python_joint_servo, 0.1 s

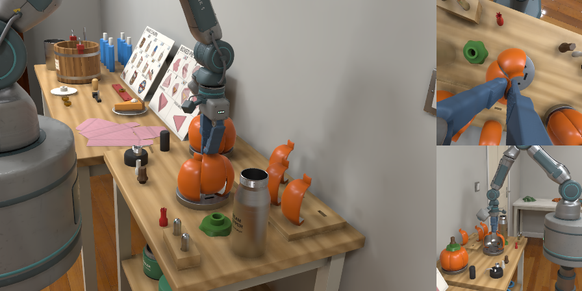R joints -11 40 116 2 24 4, 503 94 149, -1 1 -100, -8 100 1, 7. Torso joints 312. Base. Camera 129 -902 622, 34 85 -40, 93 -35 5
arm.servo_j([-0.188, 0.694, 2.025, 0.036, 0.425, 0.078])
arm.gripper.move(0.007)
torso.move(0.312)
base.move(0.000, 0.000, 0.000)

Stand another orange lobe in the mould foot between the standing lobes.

arm.servo_j([-0.182, 0.693, 2.025, 0.033, 0.426, 0.074])
arm.gripper.move(0.000)
